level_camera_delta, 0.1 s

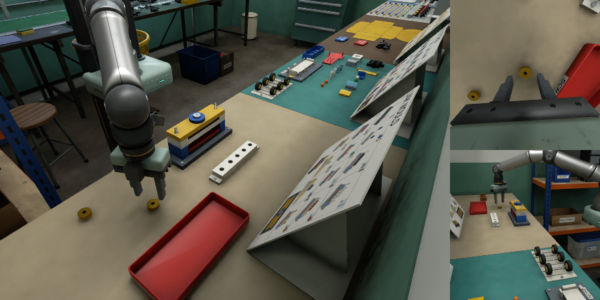R -174 461 421, 0 100 0, 98 0 -20, 47. Camera 516, 0 63 78, 100 0 0

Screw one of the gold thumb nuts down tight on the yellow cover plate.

R500502500
